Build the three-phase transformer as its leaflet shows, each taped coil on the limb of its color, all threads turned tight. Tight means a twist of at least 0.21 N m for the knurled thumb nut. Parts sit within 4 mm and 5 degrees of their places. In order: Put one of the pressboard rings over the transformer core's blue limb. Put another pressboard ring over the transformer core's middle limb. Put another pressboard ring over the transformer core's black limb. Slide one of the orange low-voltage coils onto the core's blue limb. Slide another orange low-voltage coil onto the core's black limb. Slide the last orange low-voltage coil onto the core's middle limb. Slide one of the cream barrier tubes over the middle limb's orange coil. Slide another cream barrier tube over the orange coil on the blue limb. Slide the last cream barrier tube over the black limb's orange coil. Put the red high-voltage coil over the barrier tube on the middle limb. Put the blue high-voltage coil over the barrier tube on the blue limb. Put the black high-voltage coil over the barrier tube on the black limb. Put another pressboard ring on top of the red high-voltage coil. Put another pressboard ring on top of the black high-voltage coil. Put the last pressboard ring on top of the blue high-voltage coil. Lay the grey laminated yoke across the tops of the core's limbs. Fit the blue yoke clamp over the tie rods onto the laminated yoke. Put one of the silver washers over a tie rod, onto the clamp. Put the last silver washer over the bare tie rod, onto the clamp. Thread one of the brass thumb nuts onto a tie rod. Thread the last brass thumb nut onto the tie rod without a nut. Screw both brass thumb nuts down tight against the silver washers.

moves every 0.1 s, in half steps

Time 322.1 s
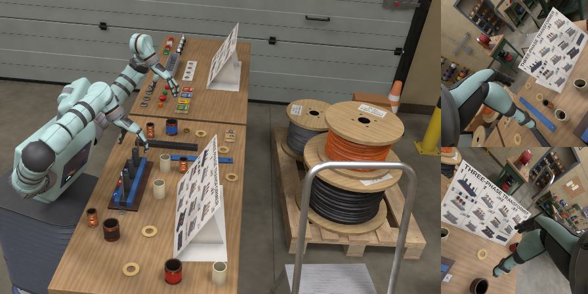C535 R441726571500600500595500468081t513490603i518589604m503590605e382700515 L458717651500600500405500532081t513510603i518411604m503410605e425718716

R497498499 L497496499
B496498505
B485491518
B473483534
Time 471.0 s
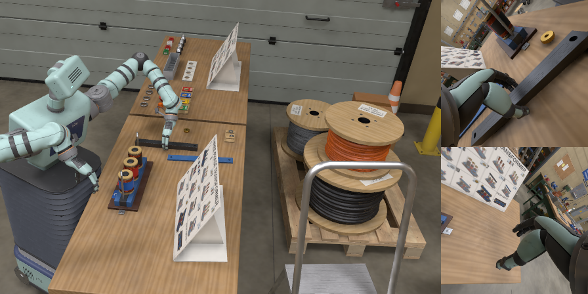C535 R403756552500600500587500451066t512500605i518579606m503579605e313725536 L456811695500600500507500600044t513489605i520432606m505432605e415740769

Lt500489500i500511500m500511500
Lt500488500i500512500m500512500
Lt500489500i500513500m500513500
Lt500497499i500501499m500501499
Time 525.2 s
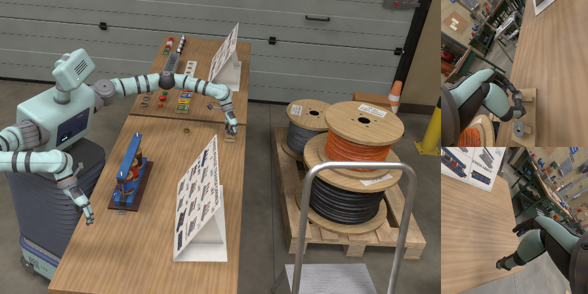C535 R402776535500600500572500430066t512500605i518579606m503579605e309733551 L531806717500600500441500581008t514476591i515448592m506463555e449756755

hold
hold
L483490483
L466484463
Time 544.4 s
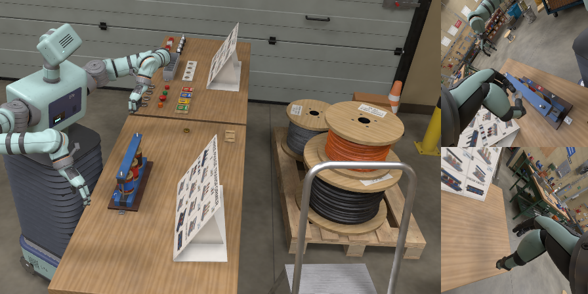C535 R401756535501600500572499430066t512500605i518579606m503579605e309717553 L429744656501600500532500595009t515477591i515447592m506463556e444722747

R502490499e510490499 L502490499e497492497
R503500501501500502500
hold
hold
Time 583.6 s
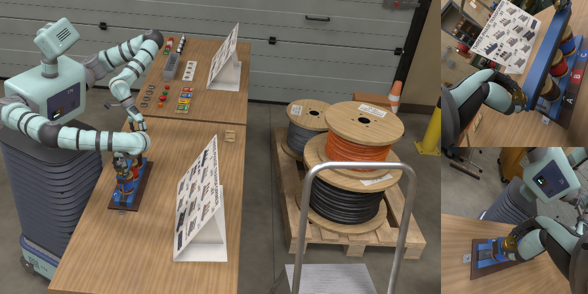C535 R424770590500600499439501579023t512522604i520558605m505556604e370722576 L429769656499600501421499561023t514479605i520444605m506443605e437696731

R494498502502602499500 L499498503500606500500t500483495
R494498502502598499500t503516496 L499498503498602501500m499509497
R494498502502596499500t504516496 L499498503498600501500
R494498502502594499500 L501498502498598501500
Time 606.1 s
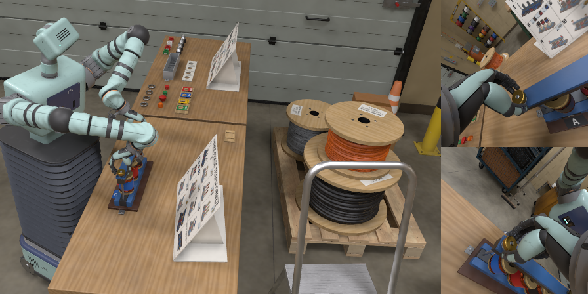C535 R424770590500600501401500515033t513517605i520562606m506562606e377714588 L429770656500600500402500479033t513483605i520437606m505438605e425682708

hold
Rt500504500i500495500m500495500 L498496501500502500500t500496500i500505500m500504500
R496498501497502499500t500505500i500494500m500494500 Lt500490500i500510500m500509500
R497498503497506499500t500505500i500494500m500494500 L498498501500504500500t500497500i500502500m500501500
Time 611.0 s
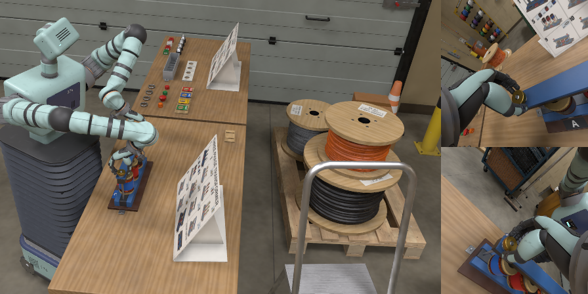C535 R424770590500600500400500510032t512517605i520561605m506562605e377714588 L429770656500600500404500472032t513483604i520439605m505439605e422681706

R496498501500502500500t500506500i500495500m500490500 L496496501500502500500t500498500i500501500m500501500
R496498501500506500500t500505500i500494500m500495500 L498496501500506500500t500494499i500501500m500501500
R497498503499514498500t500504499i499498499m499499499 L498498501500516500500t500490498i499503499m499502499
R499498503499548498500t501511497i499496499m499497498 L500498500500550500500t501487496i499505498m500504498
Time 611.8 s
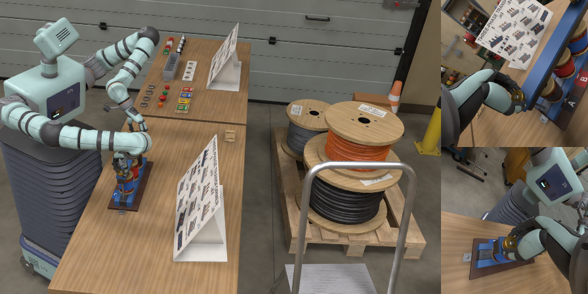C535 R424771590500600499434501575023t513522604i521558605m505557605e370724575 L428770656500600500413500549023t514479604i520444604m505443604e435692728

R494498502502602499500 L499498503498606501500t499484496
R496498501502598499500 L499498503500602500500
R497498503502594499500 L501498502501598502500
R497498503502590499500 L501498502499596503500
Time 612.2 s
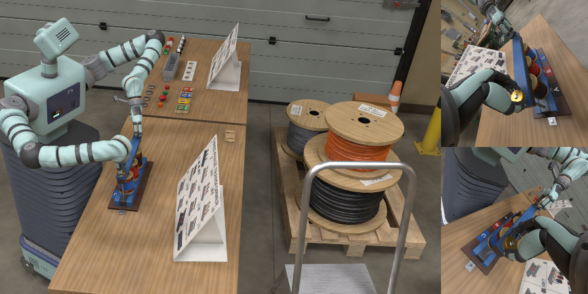C535 R424771590500600499503501600023t512522604i521557605m505557604e355737562 L428770656500600502473498596023t514478604i520443605m505442604e438702747

R497498503502586499500 L503498501496590501500e512546517
R499498503502588499500t504516496 L502498499498592501500
R499498503500594500500 L500498500499600503500
R499498503500598500500e455524486 L499498498499606503500
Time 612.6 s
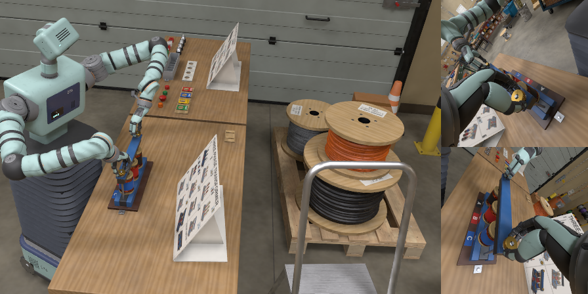C535 R424771589499600499567501574023t512522604i521557605m505557605e342744556 L429770657501600501544499590023t514478604i520443605m505443604e441712748

R497498503501600497500 L499498498499606503500
R497498503501582497500 L499498498499586503500
R499496503499540498500 L497498499499544503500t497485496
hold
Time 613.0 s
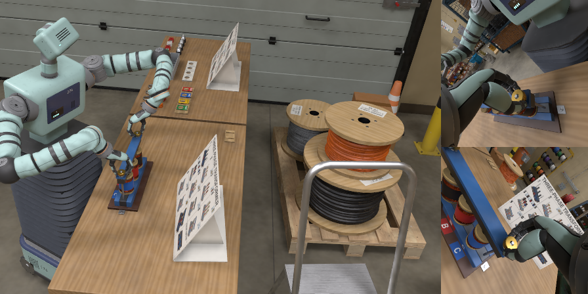C535 R424771589500600500596500527023t513522604i521557605m505557605e337746554 L429770656500600500587500550023t515478604i520443605m505443604e445720738

R499498504500500500500t503514496m500495498 L497496499500502500500
Rt503516495m500494498
hold
R499496503500496500500t502509498i499496499m500497499 L497498499500496500500t498492498i500504499m500503499
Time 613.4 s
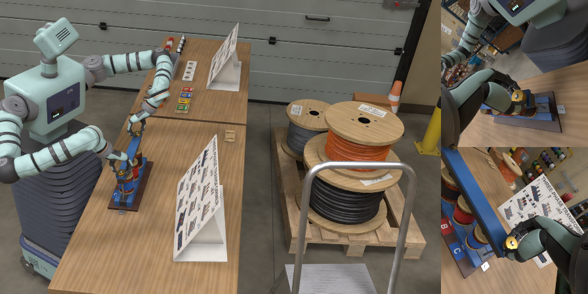C535 R424771590500600500596500527023t512522604i520557605m505557605e337746554 L429770656500600500587500549023t514478604i520443605m505443604e445720737

R499496503500490500500t500501500i500499500m500499500 L497498499500490500500t500499500i500501500m500501500
R499498503498468501500t500499500i500501500m500501500 L497496499500468500500t500501500i500499500m500499500
R499498503498430501500t500499500i500502500m500502500 L497498499500430500500t500501500i499498500m500498500
R497498503500406500500t500498500i500502500m500502500 L498498501500404500500t500501500i499498500m500497500e483464553
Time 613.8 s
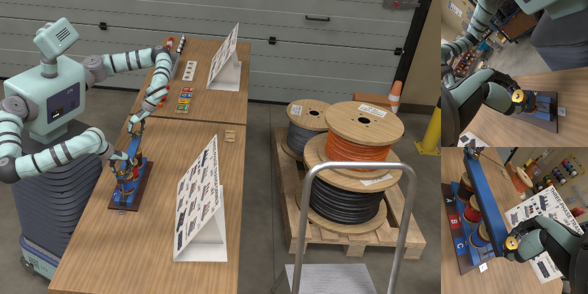C535 R424771590499600500585501553027t513520605i520558605m505559605e338746555 L429771656500600501570499572027t514481605i520441605m505442604e444718743

R499498503500400500500t500498500i500503500m500503500 L499498503500398500500t500501500i500497500m500497500
R498496501500400500500t500497500m500502500 L497496503498400501500m500499500
R498496501500406500500i500502500 L496496501498406501500i500499500
R499498503500410500500m500501500 L496496501500408500500t500502500i500501500
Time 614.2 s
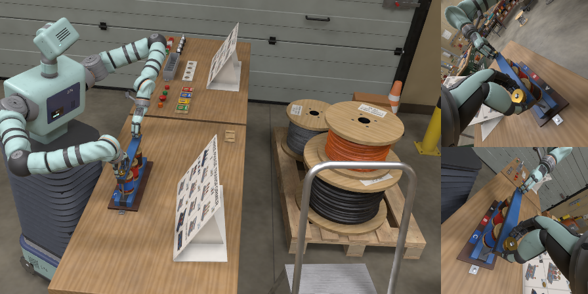C535 R424771590500600500534500594032t513517605i520561605m505561605e350740559 L429771656500600501510499600030t514482605i520439605m505439605e439706749

R499498503500406500500 L496496501499406498500i500500501m500499500
R498496501498404501500 L497496499499402498500t499501500e498464448
R498496501497402499500 L497494499497398499500t499501500i500499500m500499501
R496498501497400499500 L497494499499398496500
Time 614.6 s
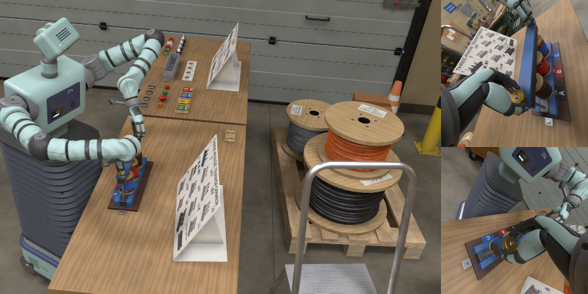C535 R424771590500600501454499589033t513516605i520562605m505562605e365729570 L429771656498600500433499574032t513483605i520439606m505438605e437698739

R496496501496398499500 L498496501501396497500
R496496501496398499500 L498496501501396497500e455436380
R496496501496398501500 L498496501503396497500
R496496499496404501500 L498494501503402497500
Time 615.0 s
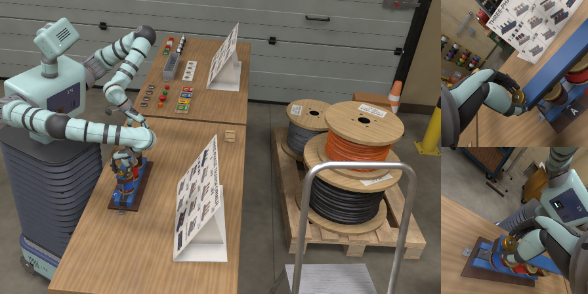C535 R424771590500600501405500531033t513516605i520562605m505562605e376717585 L429771656499600499400499505033t513484605i520438605m505438606e429685715

R496496499496440501500 L496494501501440497500
L496496501501480497500
R496498501498496501500
hold
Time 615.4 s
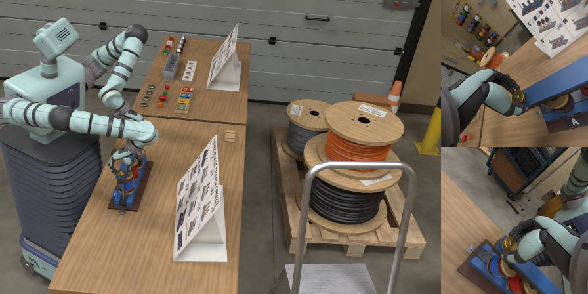C535 R424770590500600500400500505033t513516605i520562605m505562605e377713589 L429770656500600499402500478033t513484605i520438605m505438606e424681707

hold
R496498501499502498500t500504500i500497500m500498500 Lt500496500i500502500m500503500
Rt500509500i500494500m500492500 L498496501500502500500t500494500i500508500m500505500
R496498501500506500500t500506500m500490500 L498496501500506500500t500494500i500510500m500506500
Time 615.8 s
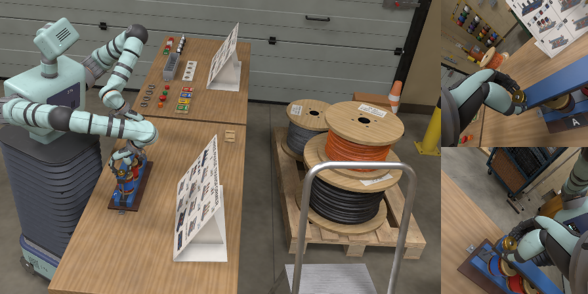C535 R424770590500600500400500505030t513518605i520560605m505561605e377713588 L429770656500600500402500478030t513482605i520439605m505440606e424681707

R496498501500514500500t500502500i499494500m500495500 L498498501500514500500t500499500i500505500m500506500
R496500501500548500500t500504499i499498499m500499499 L498500501500550500500t500496499i500502499m500502499
R498500501500584500500t501511497i499496499m500497498 L498500501500588500500t500489497i499504498m500504498
R499500503500598500500t502518495i499493498m500494497 L498498501500602500500t501483495i499507498m500506497
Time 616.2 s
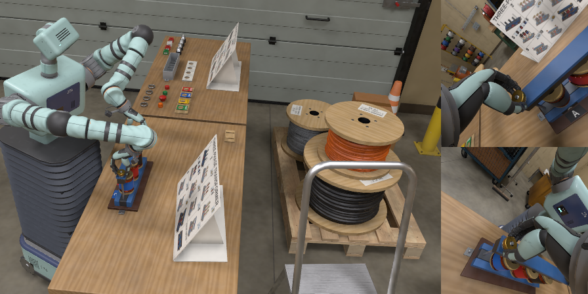C535 R424771590500600500408500540024t512521605i520557605m505558605e375718584 L429771656500600500401500517024t513480605i520444605m505443605e430686717

R497498503500600500500i499492498m500492497e459558434 L499498503498604501500t501482495i499508498m500508497
R496498501500600500500i498491497 L498498501499606503500
R496498501502600499500i498491498 L498496501498606501500
R496498501502596499500 L499498503498602501500
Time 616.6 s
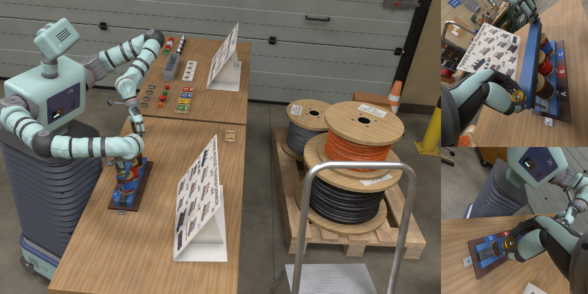C535 R424771590500600499462501593023t512522604i520557605m506557605e364730568 L429771656500600501444500583022t513479604i520444605m505444605e438700742

R496498501502592499500t502517495 L499498503501596502500
R496498501502590499500 L498498501499592503500
R496498501502588499500e440550468 L500498500499592503500e517550511
R497498503502590499500 L500496500498594501500
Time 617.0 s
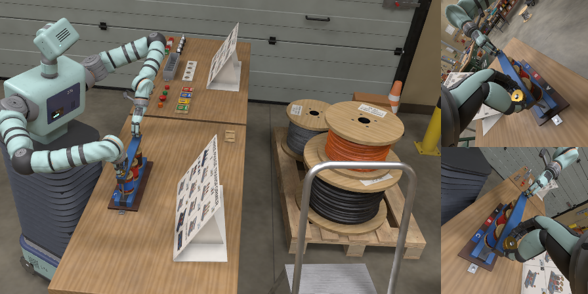C535 R424771589500600499530501595022t511522604i520556605m506557605e349741559 L429771656500600501513499599022t515478604i521444605m505444605e439708749

R499498503500596500500t505517495 L500498500499600503500t498484496i498509498
R499498503500600500500 L498498501499606503500
R498498501502602499500t507515496i499494498m499493498 L497496499499608503500
R498496501502582499500t508512497i499495498m499494498 L497496499501588502500
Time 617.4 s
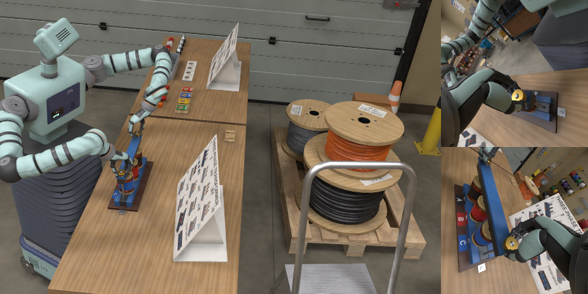C535 R424771589500600499588501548022t508522604i521556605m506557605e338746555 L429770656500600500580500560022t516478605i520443606m504444605e444719740

R499496503502540499500t509513497i498494498 L496496499501544502500t495485495i499510497
Rt510514496i498492498 L494496502500512500500
R496496508500502500500t510516496i498491498 Lt493484495m501505498
Rt510517495m500495498 L497496503
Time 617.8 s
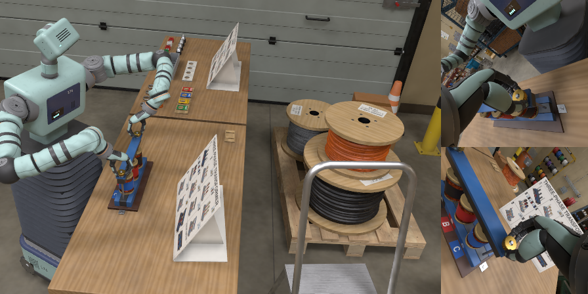C535 R424771589501600500595499532021t509522604i521557605m505555604e337746554 L429771656500600500590500544022t517479605i520444605m504445605e445721736

Rt511517495
Rt506509498i499495499m500497499 Lt496491498i500505499m500503499
R497498510t500501500i500499500m500499500 L498496501500500500500t500499500i500501500m500501500
R495498510501498502500t500499500i500501500m500501500 Lt500501500i500499500m500499500
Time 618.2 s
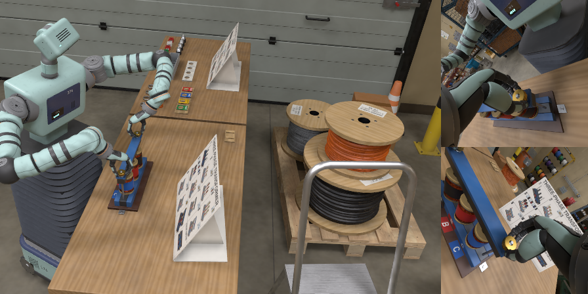C535 R424771589501600500595499532022t508522604i521557606m505555605e336746554 L429771656500600500590500545023t517480605i520443606m505445605e445721736

Rt501499500i500502500m500502500 L498496501500500500500t500501500i499498500m500498500
R496498506501496502500t501498500i500503500m500502500 L499498503500496500500t499502500i499498500m500498500
R498498505501490502500t501498500i500503500m500502500 L499498503500488500500t499502500i500497500m500497500
R499498503499470503500t503496500i500504500m500504500 L499498503500466500500t498504500i500496500m500495500e495490523
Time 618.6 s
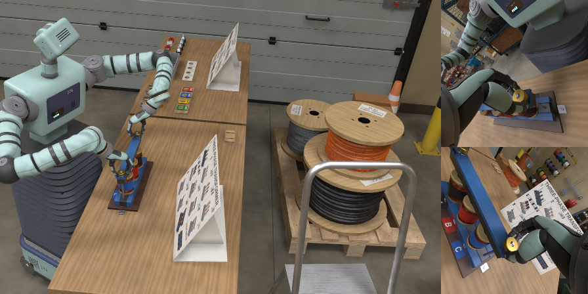C535 R424771590500600500593499536028t508519604i521560606m505559605e337746554 L429770656500600500587500548028t517482605i520440606m505442605e445721737

R498498501499438503500t504496500m501504500 L501498502500430500500t497502500
R496498501500416500500t504498500i499501500 L499498504499404498500
R496498501502410499500e546492515 L499498504499394498500t498500499m501498500e476448551
R498496501500410500500 L499496504500396500500
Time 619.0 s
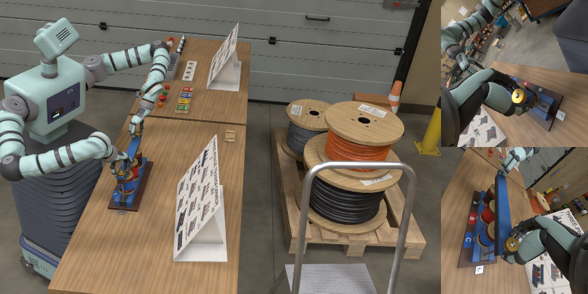C535 R424771590500600500559500581035t512516604i520563606m506563605e343744556 L429771656500600501539499592034t514484605i520437606m505438605e441713748

R500496500500416500500 L497496503498402501500t499500500
R500496500499428498500 L496496501497416499500
R498496501499458498500 L496494501497452499500
L496496501497484499500
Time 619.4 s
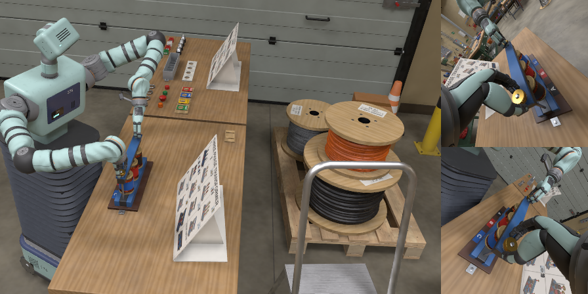C535 R424771590500600501514499599035t512516604i520562606m506563605e352739560 L429771656499600500484500599035t513484605i520437606m506437605e438704749

R496496501498498501500
hold
hold
R499498503
Ri500498500m500499500 Lt499499500i500502500
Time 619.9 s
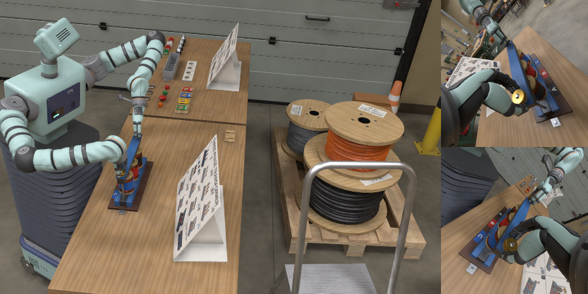C535 R424771590500600500511500599035t512516604i520562606m506563605e353738561 L429771656500600499481501598035t513484605i520437606m506437605e438704749

Rt500506500i500494500m500494500 L498496501t499493500i500507500m500506500
R498498501t500511500i500494500m500489500 Lt500489500m500511500
R498498501500502500500i500494500m500495500 L498498501500502500500t500494500i500506500m500508500
Rt500499500i500496500m500499500 Lt500500499i500501499m500505500
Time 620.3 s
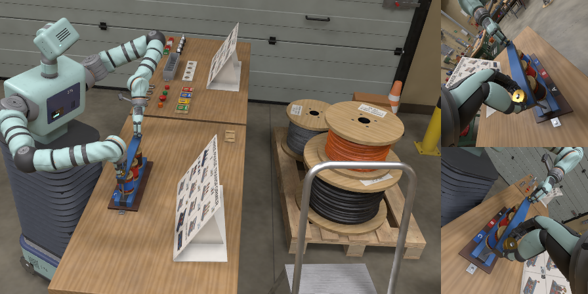C535 R424771590500600500512500599025t512520605i520556606m506558606e353738561 L429770656500600499482501598025t512480605i520442606m506444606e438704749

R498498501500502500500t501514496i499493498m499493497 L498498501500502500500t501489497i500506498m499504498
Rt503527490i498486495m499486494 Lt503474491i499513496m499510495
R498496501499506498500t503527490m499486494 L498498501500508500500t504463484i498519494m499515492
R499496503499514498500t503525491i498488496m499487495 L498496501500514500500t504462482i497519493m499516492
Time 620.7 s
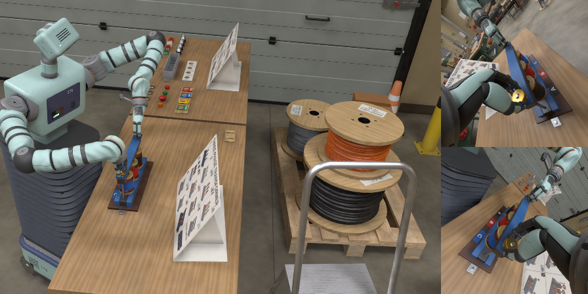C535 R424771590500600500516500599022t512521604i520555605m505557605e352739560 L429771656500600500486500599021t513478604i521444605m505446604e438704749

R501496502500538500500 L497496499502536499500
R499498503500568500500t503528489i498487495m500486494 L497498499502568499500e517544500
R499498503500588500500t505533485i497484494m500484493 L499498498500588500500
R501498502500596500500t509534484m500483492e452530483 L497498499498598501500t500464483i497519493m502514494
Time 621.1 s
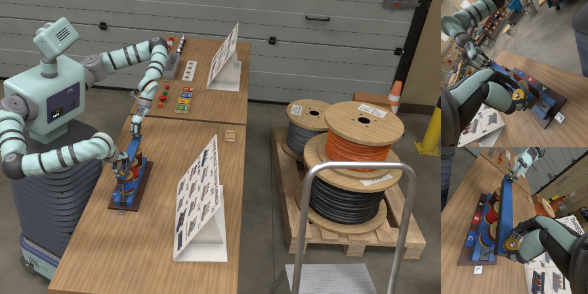C535 R424771590499600499564501576020t506522604i521553605m505556605e343743556 L429771656500600501538499593019t519477604i520443605m503448604e441711749

R500496500501600497500t512534484 L497496499499602503500
R502496499501602497500t514534484 L496496499501604502500t495465483i497521492
R499496503502582499500e494520502 L492496501498584501500
R494494506500542500500t517533485i497483493m498486493 L489496506498544501500t491466483i498523492m500510495
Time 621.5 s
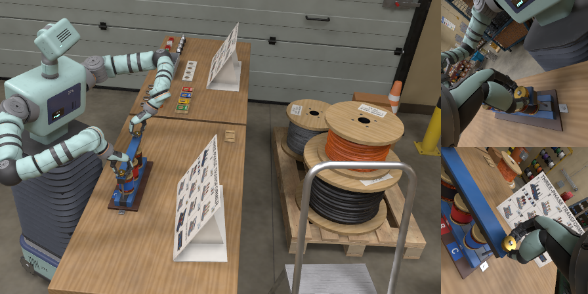C535 R425771589500600501597500522015t504525602i520555605m506551603e337747555 L430771655499600500586501551017t523477604i518442606m505452603e445720738

Lt490465483m500506497
Rt517531486i497481493m499490496 Lt495467484m500504498
Lt510478490i498520494m499507497
R497494510t518529486i497479492m499489495 L501496510497500499500t509491497i498516495m499508497
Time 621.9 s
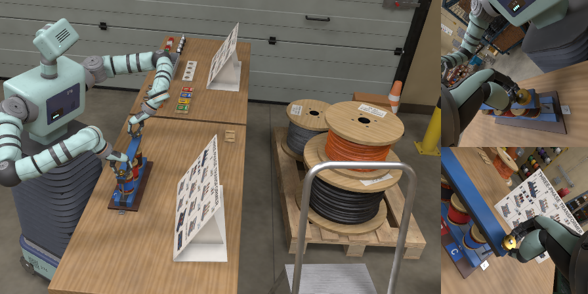C535 R424771588500600500598500520015t505527602i519557606m505552604e337748555 L428770654499600499587501549000t506456597i519448605m505452603e445721737

R497494510498500501500 Lt509491497m499510496
R496494514i498477491 L502498512500500500500t508490495i498516494m500511495
Ri498477490m500495497 L503498514t508489495i498517494m499512495
Rt515528485m501497499 Lm499513494
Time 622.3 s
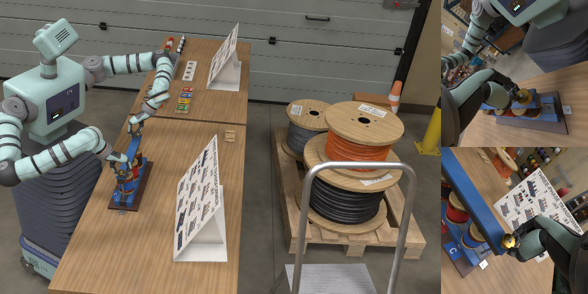C535 R424771587501600500598499520011t508528603i515556605m504546601e337748555 L429770653499600499587502549000t507456598i518450606m505452605e445721737

Lt508488494
Rt510516494i503487496m500499499 Lt508491496i499515494m500511494
R495494523501498502500t500501500i501499500m499500500 L502498518502500499500t506504501i500505497m499502498
R496494525t499498500i501502500m500501500 L501498521504500499500t504522505i502493499m499490500
